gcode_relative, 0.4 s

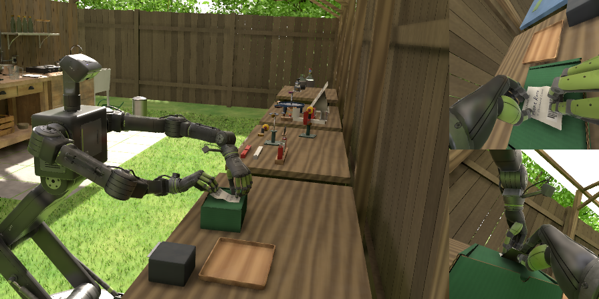R 602 43 923, 91 7 -41, 42 -13 90, 0, tips 15 38 124, 20 48 125, 4 52 123, -12 49 121, -27 48 109. L 681 55 909, 6 -2 -100, -66 75 -6, 22, tips 15 -28 124, 21 -65 126, 4 -66 125, -12 -66 121, -27 -68 110. Base. Camera 962 -1571 1514, -19 95 -25, 98 21 5

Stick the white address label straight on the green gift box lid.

T1 G91 G1 X2.2 Y-1.5 Z0.8 A0.0 B0.0 C0.0 S15.8
T1 M100 (thumb) -1.0 -14.3 0.3
T1 M100 (index) 0.1 18.2 1.5
T1 M100 (middle) -0.1 11.4 1.3
T1 M100 (ring) 0.1 8.5 -0.3
T1 M100 (little) -0.7 15.1 1.0
T2 G91 G1 X-24.4 Y1.3 Z4.3 A0.2 B0.2 C-4.4 S21.8
